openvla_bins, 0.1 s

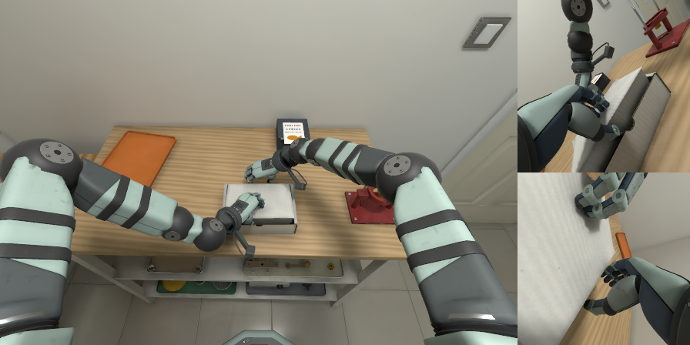R 4 27 800, -10 40 91, -99 3 -12, 47, tips 13 10 105, 19 70 105, 4 69 105, -11 70 102. L -7 114 690, 26 37 89, -42 87 -24, 39, tips 14 -12 105, 18 -63 105, 3 -66 106, -11 -60 102. Base. Head 0 52. Camera 702, 0 -62 -79

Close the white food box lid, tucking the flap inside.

128 128 128 128 128 128 146 128 128 128 127 127 128 128 128 128 128 128 128 127 130 130 116 121 131 80 128 128 128 128 128 128 128 128 128 128 128 128 128 128 128 128 128
